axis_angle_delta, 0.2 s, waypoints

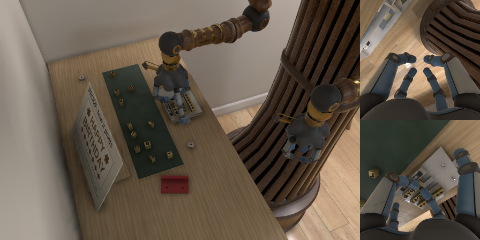R 475 -186 862, 0 -1 -100, -100 7 0, 11, tips 0 -15 163, 115 0 177, 0 15 164, -116 0 177. L 177 240 874, 0 0 -100, -1 -100 0, 34, tips 0 27 179, 27 0 179, 0 -27 178, -27 0 179. Base. Camera 826 639 1844, -27 -57 -78, -91 42 0

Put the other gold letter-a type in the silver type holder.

right position: 0.0 0.0 0.0; rotation: 0.85 -0.47 0.23 0.5; gripper: 0.0; thumb: 0.0 1.2 -1.0; index: 0.0 0.0 0.0; middle: 0.0 -1.9 -1.5; ring: -0.1 0.0 -0.1
left position: 0.0 0.0 0.0; gripper: 3.4; thumb: 0.0 0.0 0.0; index: 0.0 0.0 0.0; middle: 0.0 -0.1 0.0; ring: 0.0 0.0 -0.1
base: 0.0 0.0 0.0
